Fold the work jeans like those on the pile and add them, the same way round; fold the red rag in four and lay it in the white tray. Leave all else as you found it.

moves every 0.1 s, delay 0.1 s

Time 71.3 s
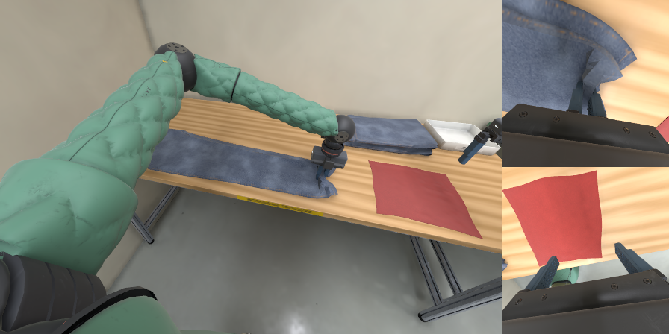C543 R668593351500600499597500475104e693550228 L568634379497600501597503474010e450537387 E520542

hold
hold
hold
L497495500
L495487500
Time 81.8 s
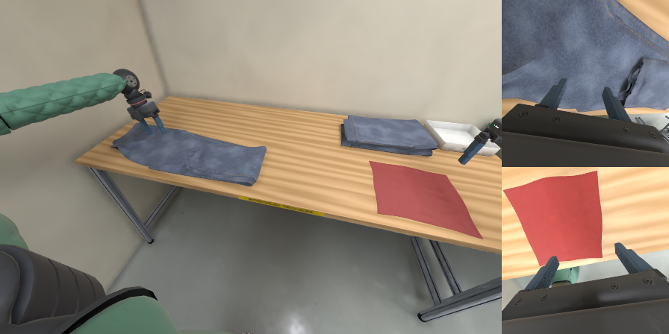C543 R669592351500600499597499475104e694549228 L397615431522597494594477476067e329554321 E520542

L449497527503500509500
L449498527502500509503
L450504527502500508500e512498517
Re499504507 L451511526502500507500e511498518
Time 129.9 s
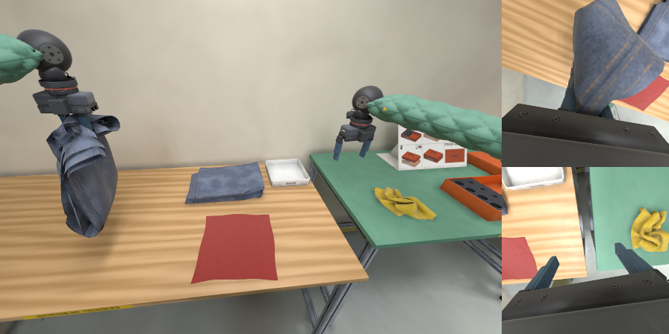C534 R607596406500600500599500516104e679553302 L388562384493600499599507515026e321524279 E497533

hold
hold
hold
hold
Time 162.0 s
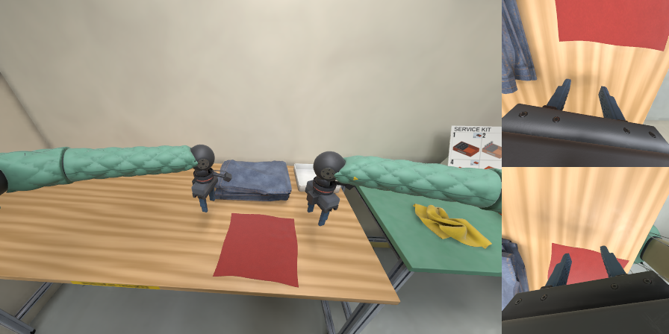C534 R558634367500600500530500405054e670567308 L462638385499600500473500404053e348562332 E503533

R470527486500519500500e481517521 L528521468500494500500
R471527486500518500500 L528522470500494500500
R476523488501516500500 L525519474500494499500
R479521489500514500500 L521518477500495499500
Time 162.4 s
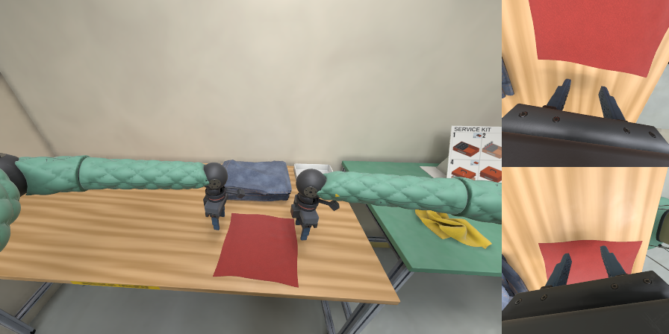C534 R546646361500600500504500400054e663574316 L473647372499600500482500402053e354566337 E503533

R483516491500511500500 L518514482500497500500
R488511494500508500500 L513510487500498500500
R491508495501506500500 L510506491500498500500
L505502495
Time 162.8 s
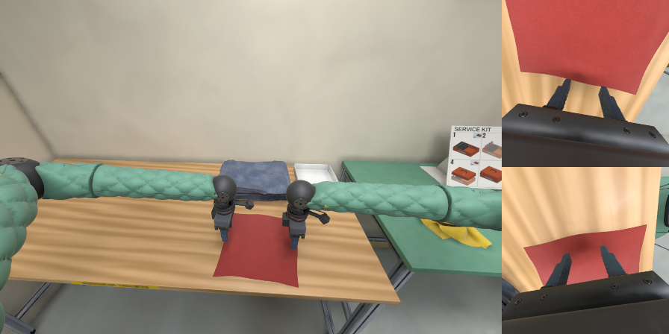C534 R539653358501600500489500401054e658580320 L480653366500600500486500401053e359572340 E503533

L502500497
R500499499
L500499499
hold
hold
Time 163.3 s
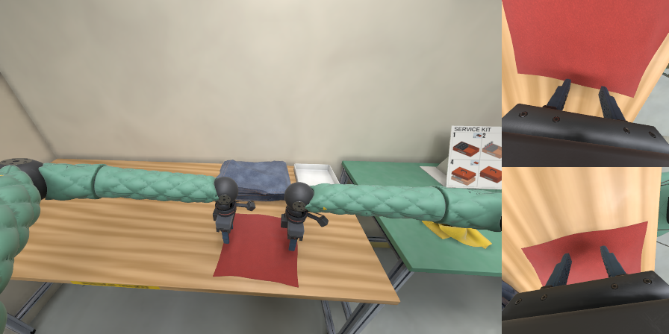C534 R538654358501600500487501401054e657581321 L481654365500600500487500401053e360572341 E503533

R501499499 L501499499
R501499500 L501499500
hold
hold
hold
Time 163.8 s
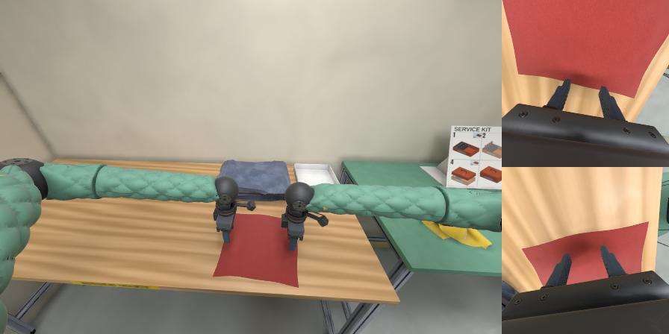C534 R539654358501600500487500401054e657581321 L481654365500600500487500401053e361573341 E503533

R500501499 L500501499
R501505499 L500505499
R501509499 L501509499
R501511500500500501500 L501511500
R501512500 L501512501
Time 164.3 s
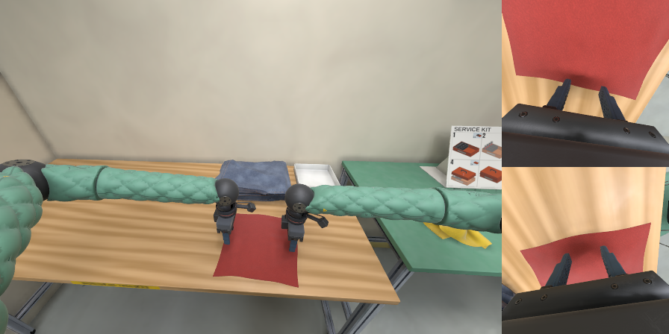C534 R539656358501600500487500401054e657583320 L481656365500600500487500401053e361574341 E503533

R501513500 L500513501
R501513500 L500513500500500499500
R501512500499501500500 L500512500
R501509500e497504502 L500510500
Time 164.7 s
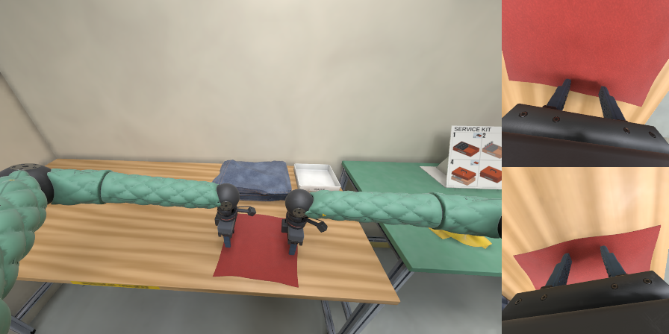C534 R539662359500600500487500401054e657585320 L482662366500600500487500401053e362577341 E503533

R500507500500500500500e497502503 L501507500
hold
L500502499500500500503
hold
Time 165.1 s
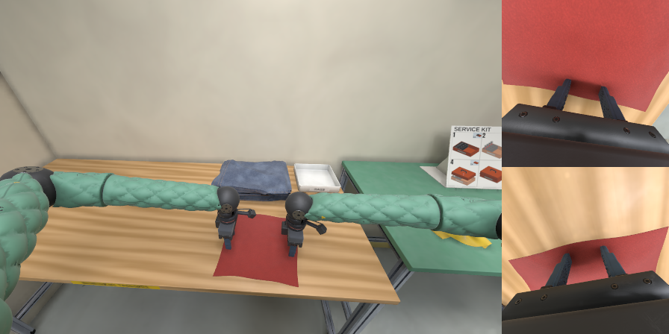C534 R540665359500600500487500401054e657586320 L482664366500600500487500401053e362579342 E503533

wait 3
R500501499500500500496 L500502499500500500496
hold
hold
L499502499500500500497
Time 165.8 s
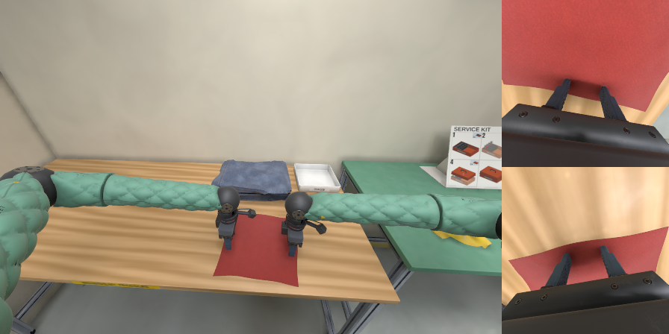C534 R540665359500600500487500401053e657586320 L482664367500600500487500401052e362579342 E503533

R500501499500500500497
hold
R500501499500500500496 L499502499500500500496
hold
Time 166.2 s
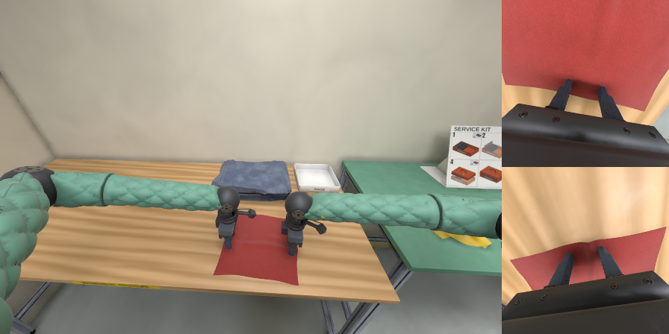C534 R540665360500600500487500401048e657586320 L482664367500600500487500401049e362579342 E503533

L500502499500500500497
hold
hold
hold
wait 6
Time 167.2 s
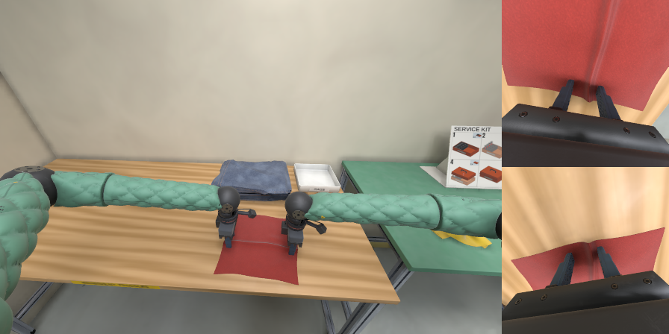C534 R540665360500600500487500401044e657586320 L482664367500600500487500401042e363579342 E503533

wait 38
R500501498500500500496 L499502499500500499496
hold
hold
R500501499500500500497
hold
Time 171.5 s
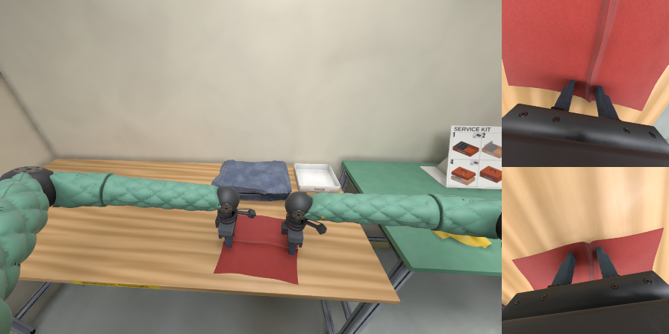C534 R540665359500600500487500401040e657586320 L482664367500600500487500401039e362579342 E503533

hold
R500501499500500500496 L500502499500500500496
hold
R499501499500500500497 L500502499500500500497
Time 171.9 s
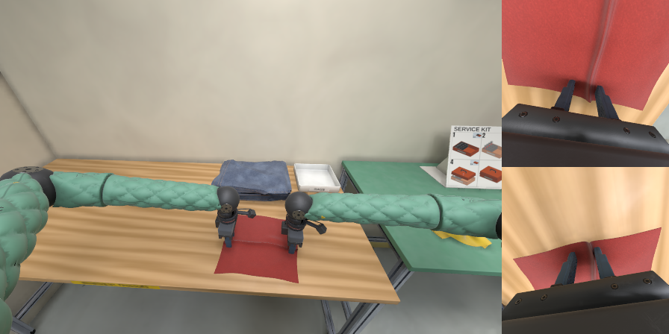C534 R540665359500600500487500401033e657586320 L482664367500600500487500401035e362579342 E503533

hold
R500501498500500500497 L499502499500500500496
hold
L499502499500500500497
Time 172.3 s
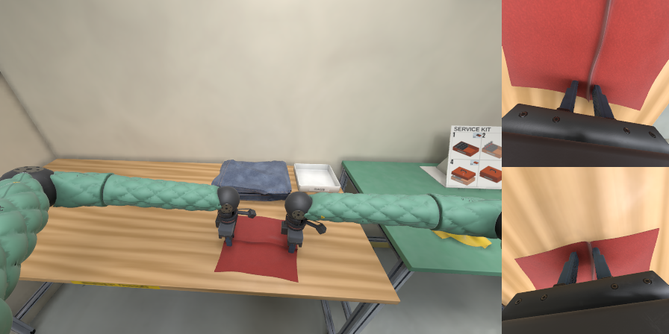C534 R540665359500600500486500401027e657586320 L482664367500600500487500401028e362579342 E503533

Le503500502
hold
hold
hold
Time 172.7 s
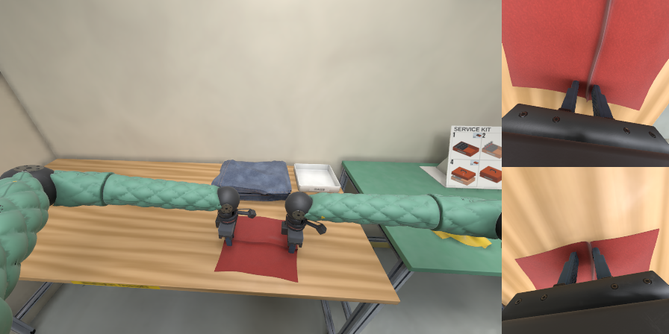C534 R540665359500600500486500401027e657586320 L482665367500600500487500401025e362578342 E503533

hold
L499502499500500500503
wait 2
L500502499500500500497
hold
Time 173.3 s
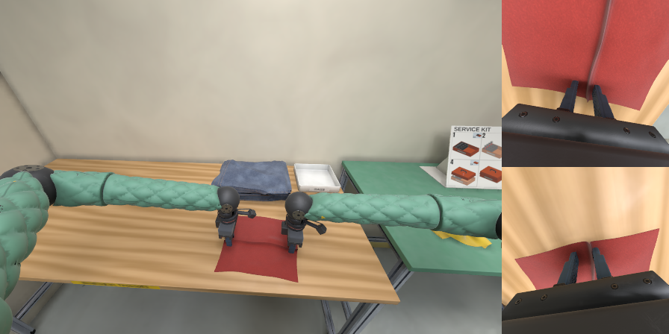C534 R540665359500600500486500401027e657586320 L482665367500600500486500401028e362578342 E503533

hold
L499502499
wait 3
L499502499500500500503
hold
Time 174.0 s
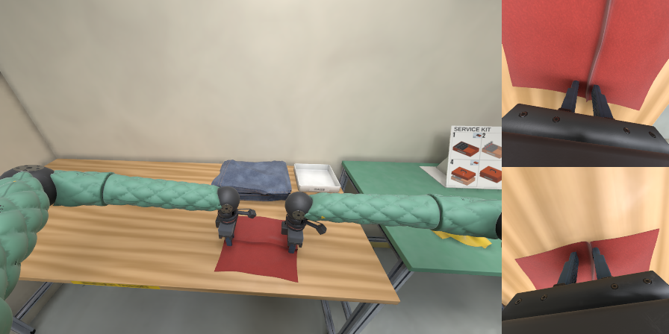C534 R540665359500600500486500401027e657586320 L482665367500600500486500401025e362578342 E503533

hold
L499502499500500500497
hold
hold
hold
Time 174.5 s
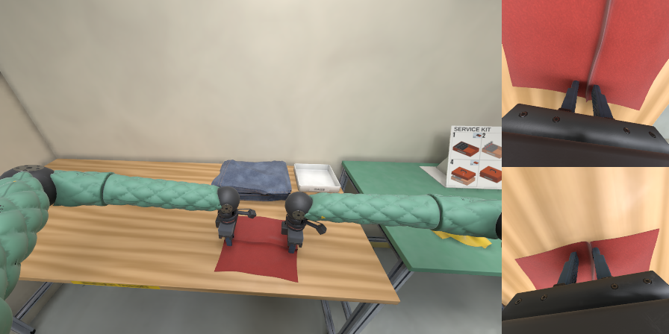C534 R540665359500600500486500401027e657586320 L482665367500600500486500401025e362578342 E503533

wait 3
L499502499500499500503
hold
hold
L500502499500500500497
hold
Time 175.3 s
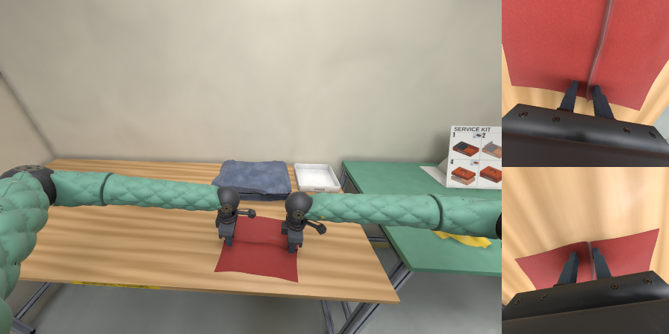C534 R540665359500600500486500401027e657586320 L482665367500600500487500401028e362578342 E503533

hold
L499502499
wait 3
L499502499500500500503
hold
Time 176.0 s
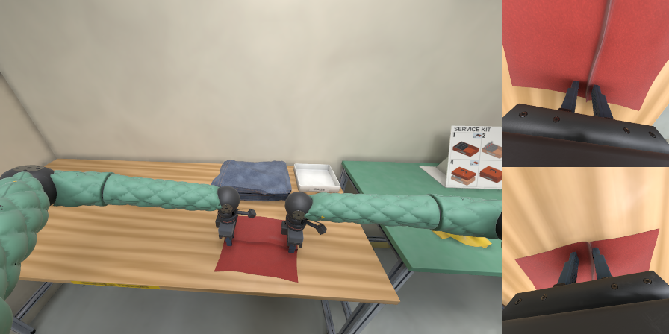C534 R540665359500600500486500401027e657586320 L482665367500600500487500401025e362578342 E503533

hold
L499502499500500500497
hold
hold
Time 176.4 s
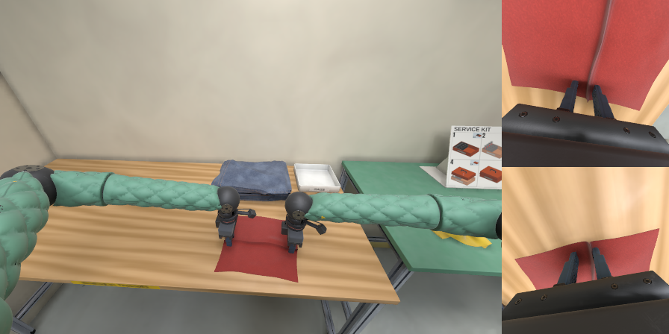C534 R540665359500600500486500401027e657586320 L482665367500600500487500401027e362578342 E503533

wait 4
L499502499500500500503
hold
R500501499500500500496 L499502499500500500496
hold
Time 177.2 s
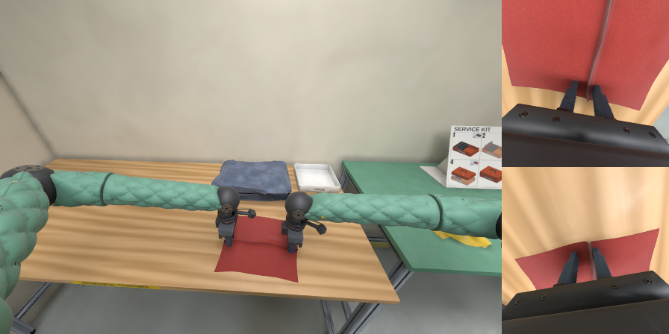C534 R540665359500600500486500401027e657586320 L482665367500600500487500401028e362578342 E503533

L500502499500500500497
R500501499500500500497
hold
hold
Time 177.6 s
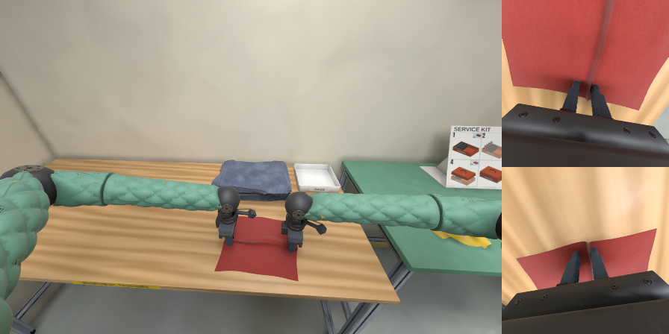C534 R540665359500600500486500401021e657586320 L482665367500600500487500401023e363578342 E503533

R500501498500500500496 L499502499500500500496
hold
R500501499500500500497 L499502499500500500497
hold
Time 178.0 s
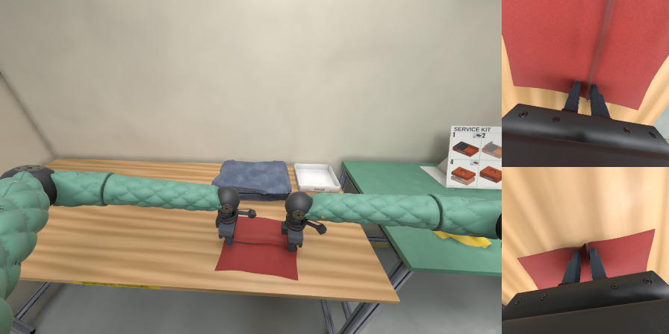C534 R540665359500600500486500401017e657586320 L482665367500600500487500401019e362578342 E503533

hold
hold
R500501499500499500496 L499502499500500500496
hold
R500501499500500500500 L499502499500500500497
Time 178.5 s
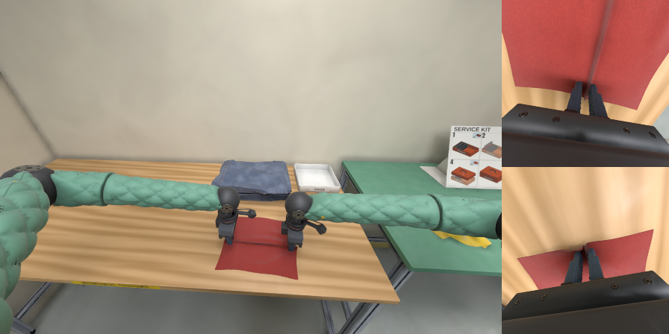C534 R540665359500600500487500401012e657586320 L482665367500600500487500401014e362578342 E503533

hold
R500501499500500500497 L499502499500500500497
hold
R500501499500500500497 L499502500500500500497
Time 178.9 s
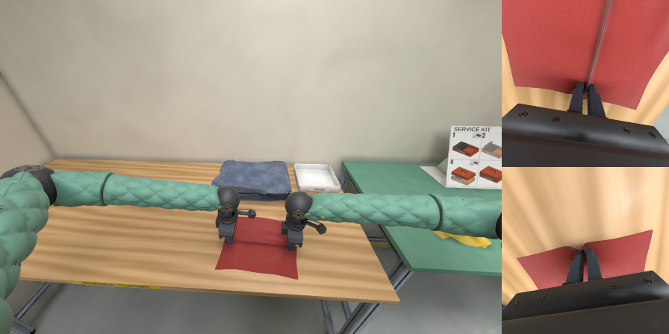C534 R540665359500600500487500401008e657586320 L482665367500600500487500401009e362578342 E503533

hold
R500501499500500500505 L499502500500500500504
hold
hold
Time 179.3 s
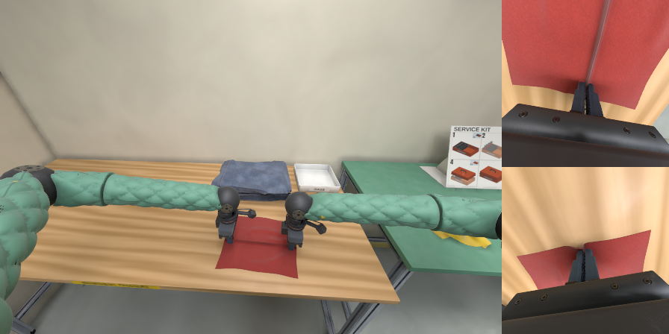C534 R540665359500600500487499401003e657586320 L482665367500600500486500401004e362578342 E503533

R500499499 L500499499500500500497
hold
hold
L499499499500500500505
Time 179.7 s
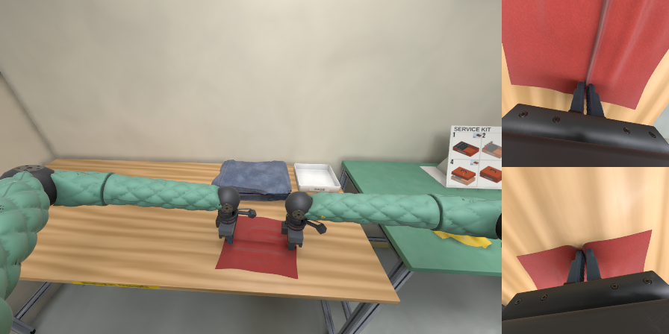C534 R540665359500600499487499401006e657586320 L482664366500600500486500401003e363578342 E503533

hold
R500499499500500500497 L499499499500500500497
L500499499500500500497
hold
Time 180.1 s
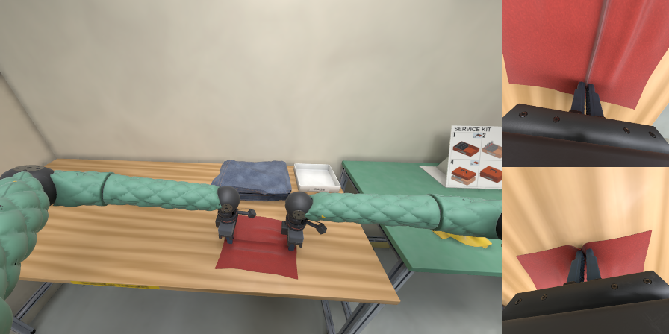C534 R540664359500600499487499401006e657586320 L482664366500600500486500401005e362578342 E503533

R500499499500500500504
R500499499500500500504
hold
L500499499500500500504
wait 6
R499499499 L499499499
hold
hold
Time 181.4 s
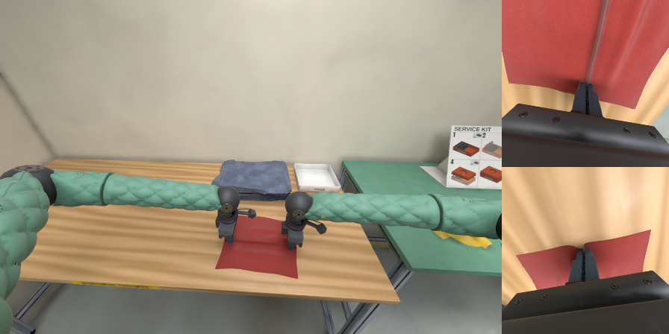C534 R540664359499600499487499401002e657586320 L482664366500600500486500401002e362578342 E503533

hold
R500496499 L499496499
R500493499 L499493499
R500489499 L500489499501500500500
R500486499501500500500 L500486499
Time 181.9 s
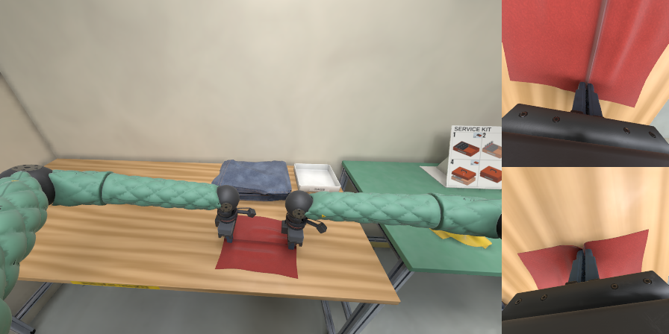C534 R540663359499600499487499401002e657585320 L482663366500600500486500401002e362577341 E503533

R500484500 L500484500
R501484500 L499484500
R501485500500500499500 L500485500
R501485500 L500485500
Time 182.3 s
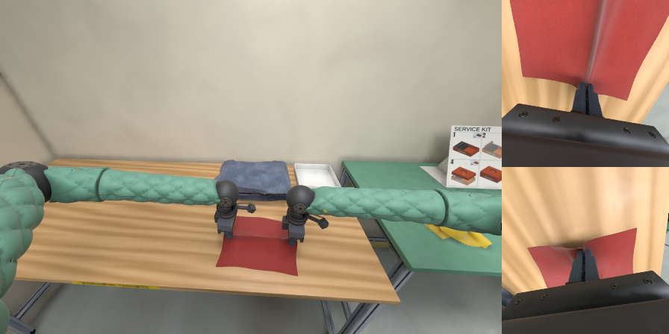C534 R540657359499600500487500401002e658583320 L482657366500600500486500401002e361575341 E503533

R500487499 L500487500
R500490499 L499491499
L499495499
L500497499
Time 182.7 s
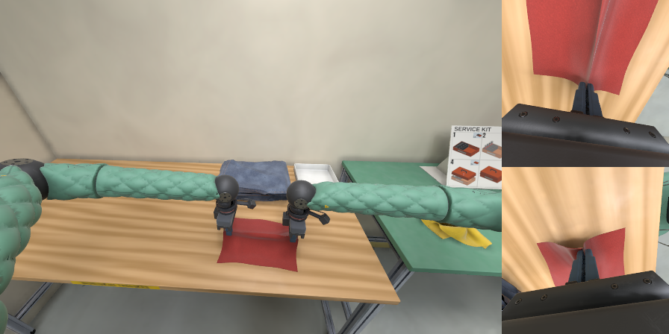C534 R540653359500600500487500401002e658581320 L482653367500600500486500401002e361573341 E503533

R500499499
hold
hold
R500494499 L499495499500499500500
R500489500 L499490499
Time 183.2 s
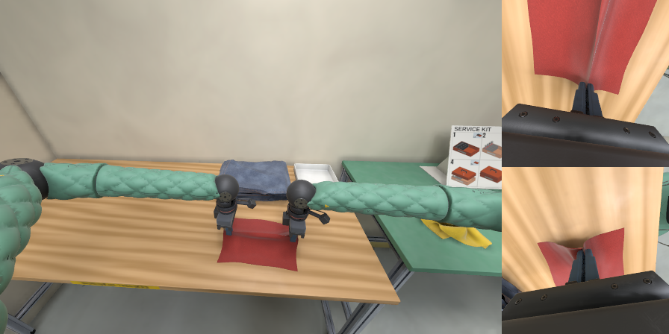C534 R540653359500600500487500401002e658581320 L482653367500600500486500401002e361573341 E503533

R500482501 L500483500e503490503
R501477502500499500500 L500478502e502487503
R501472505 L500473504500499501500e502489503
R500472507500499500500 L500473505e503491503
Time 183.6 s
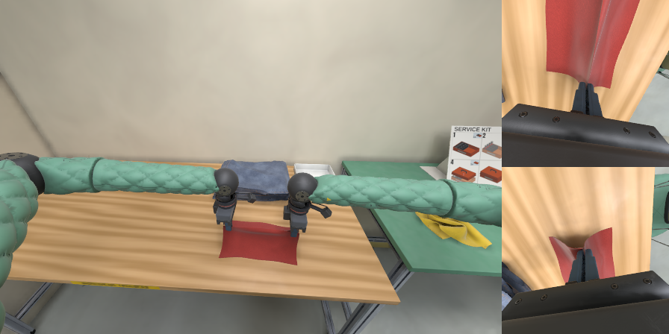C534 R540645360500600500488500401002e659578320 L482646367500600500487500401002e360569341 E503533

R500473509 L500474507500498500500e504491503
R501476511500499499500 L499477508e502490502
R501481512 L499480509500499500500
R501482514500498500500 L500481512500499500500
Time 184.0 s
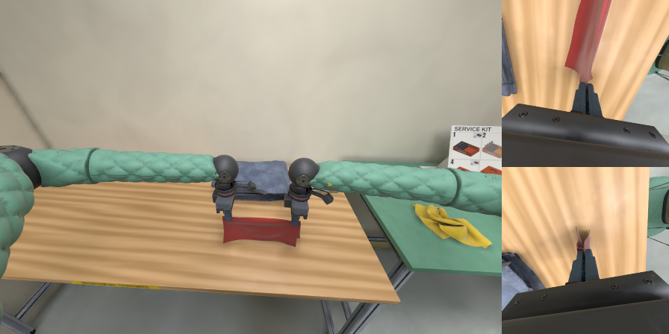C534 R540635365500600500489500401002e658573321 L482636371500600500489500401002e360564342 E503533

R502484517 L501484515500498500500
R502485520500498500500e492493508 L501485518
R501487523e492492509 L500486520500498501500
R502487526 L500487524
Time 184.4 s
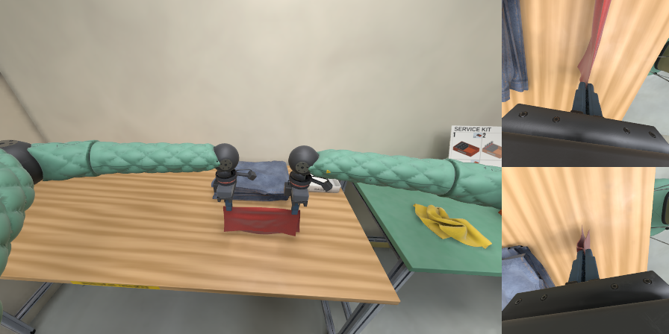C534 R541629372500600500491500400002e657569323 L482630377500600500491500400002e361561342 E503533

R502489528500499500500 L501489526500499500500
R502491529500498500500 L501490527500498500500
R502493529501498499500 L501492526
R502495526 L501494524e512497509
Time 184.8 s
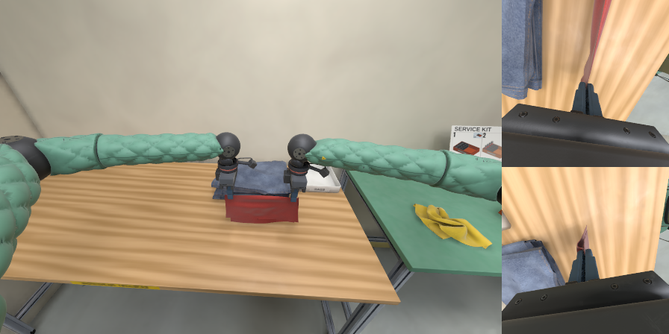C534 R542626384500600499493499400002e654567326 L483626388500600499494499400002e364559344 E503533

R501496519 L500497518501499500500e510499507
R501497514500499500500 L500497512
L500499505
hold
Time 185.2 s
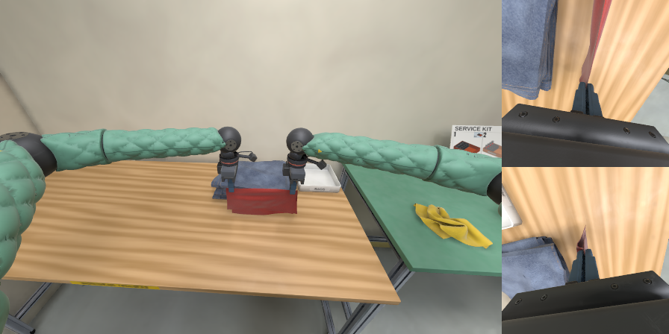C534 R542625392500600500495500400002e651566328 L483625395500600500495500400002e367558346 E503533

L499499499
R500499499
hold
hold
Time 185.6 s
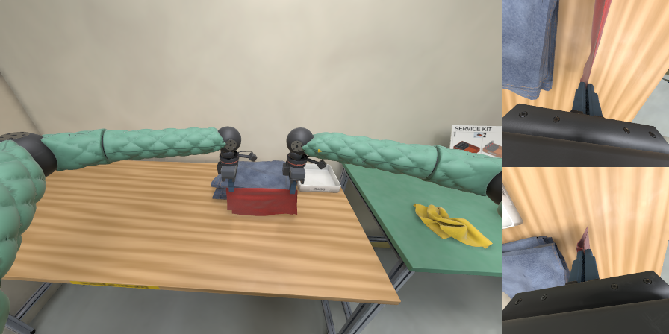C534 R542625392500600500495500400002e651566329 L483625396500600500495500400002e367558346 E503533

hold
hold
hold
hold
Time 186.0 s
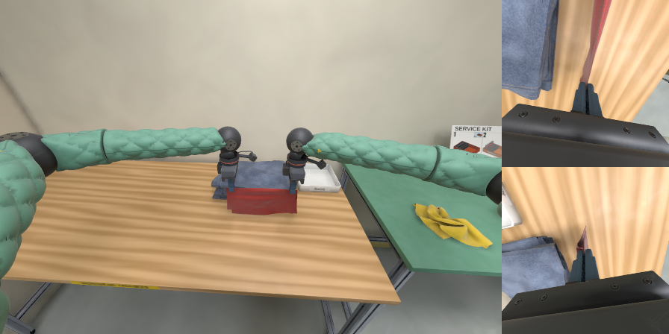C534 R542625392500600500495500400002e651566328 L483625396500600500495500400002e367558346 E503533

hold
hold
hold
hold
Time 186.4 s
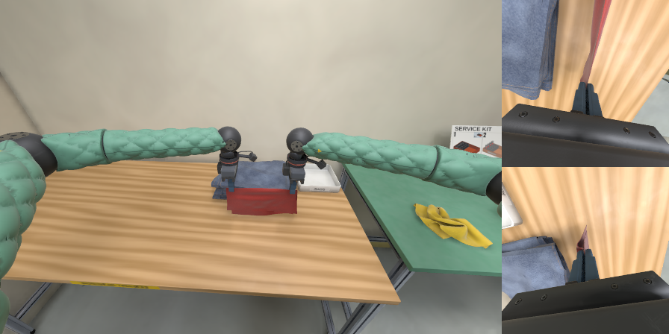C534 R542625392500600500495500400002e651566329 L483625396500600500495500400002e367558346 E503533

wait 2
R500498492 L499499492
R500498484 L499499484
R499499472 L498498472
R498499465e507500494 L497498465
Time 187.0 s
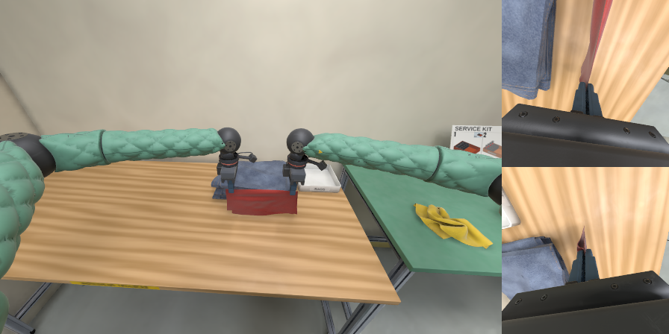C534 R542625389500600500495500400002e652566327 L483625393500600500495500400002e366558345 E503533

R498499460 L497499459
R498499458 L497500457e493501495
R498501456 L497500457
R498501457 L497500457
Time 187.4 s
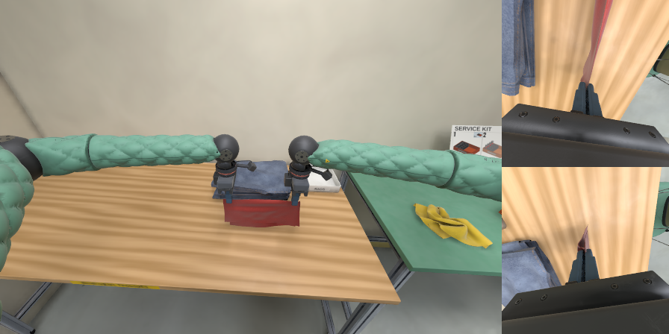C534 R541625375500600500495500400002e657565324 L482625378500600501495501400002e361558342 E503533

R498503458 L498502457499501501500
R498504457 L497503457
R498505458 L497505458e497504497
R498505461 L497506461e496503497
